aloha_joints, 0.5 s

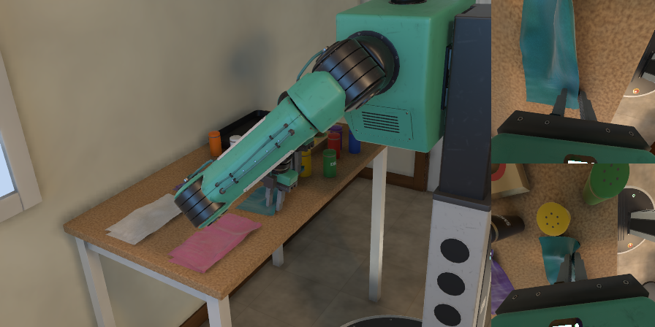R joints 51 33 -82 118 55 -92 -8, 411 -85 64, 0 0 -100, -100 0 0, 7. L joints 45 31 -87 119 38 -90 -3, 391 72 18, 15 1 -99, -99 -1 -15, 24. Torso joints 726. Base. Camera -359 1152 779, 56 -71 -43, -81 -58 -8
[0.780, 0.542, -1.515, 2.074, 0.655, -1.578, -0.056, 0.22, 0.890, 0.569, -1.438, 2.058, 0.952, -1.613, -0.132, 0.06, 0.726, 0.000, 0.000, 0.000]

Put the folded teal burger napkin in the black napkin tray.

[0.783, 0.542, -1.511, 2.060, 0.661, -1.568, -0.067, 0.14, 0.890, 0.569, -1.438, 2.058, 0.953, -1.613, -0.131, 0.04, 0.726, 0.000, 0.000, 0.000]
